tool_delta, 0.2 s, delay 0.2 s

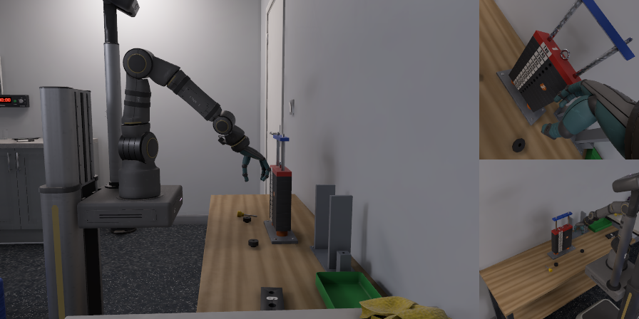R 51 215 1213, 1 100 0, 96 -1 28, 44, tips 13 11 105, 20 67 105, 5 68 105. Base. Camera 438, 0 13 99, 100 0 0

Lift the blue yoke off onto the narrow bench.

R522509428500500509499t500500500i500500500m500500500 B500500500
